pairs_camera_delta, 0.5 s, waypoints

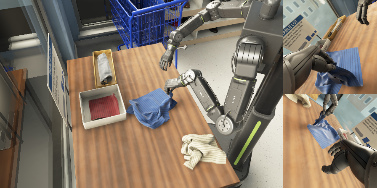R 171 -175 1514, 0 71 71, -59 57 -57, 42, tips 12 12 104, 17 67 106, 3 67 105, -10 67 102, -23 69 92. L 162 -19 1333, -9 64 77, 94 31 -15, 0, tips 13 -32 106, 19 -43 106, 4 -42 107, -11 -38 102, -24 -40 92. Base. Camera 1906, -3 -67 -74

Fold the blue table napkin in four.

R: position x=-22 y=+38 z=-18 rotation rx=+0.1 ry=-0.2 rz=-0.3 grip=-1 thumb thumb_x=+0 thumb_y=+0 thumb_z=+1 index index_x=+0 index_y=-1 index_z=-1 middle middle_x=+0 middle_y=+0 middle_z=+0 little little_x=+0 little_y=+0 little_z=+0 | L: position x=+28 y=+27 z=-32 rotation rx=+0.7 ry=+1.9 rz=+5.0 thumb thumb_x=+2 thumb_y=-26 thumb_z=-11 index index_x=-3 index_y=+15 index_z=-7 middle middle_x=+0 middle_y=+9 middle_z=-5 ring ring_x=+0 ring_y=+0 ring_z=+0 little little_x=+0 little_y=+0 little_z=+0 | base forward=+0 left=+0 turn_left=+0.0
